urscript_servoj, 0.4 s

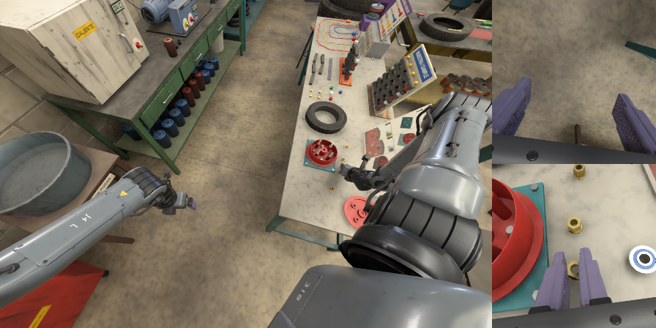R joints -20 93 -78 100 36 -45 -41, 103 -704 36, 32 -63 -71, -89 -46 1, 16. L joints 103 2 -130 85 -49 17 -50, 501 16 160, 0 -4 -100, -71 -71 3, 94. Torso joints 504. Base. Camera 205 -47 818, 33 -34 -88, -72 -69 0
servoj([-0.3526, 1.6293, -1.3682, 1.7512, 0.6325, -0.7840, -0.7179]) # right
rq_move(211) # right
servoj([1.8042, 0.0381, -2.2759, 1.4862, -0.8528, 0.2906, -0.8802]) # left
rq_move(0) # left
set_torso([0.504])
set_base([0.000, 0.000, 0.0000])

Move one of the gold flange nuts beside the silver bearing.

servoj([-0.3955, 1.5816, -1.4100, 1.7307, 0.7517, -0.7914, -0.7683]) # right
rq_move(255) # right
servoj([1.8041, 0.0373, -2.2759, 1.4846, -0.8528, 0.2912, -0.8806]) # left
set_base([0.000, 0.000, 0.0002])
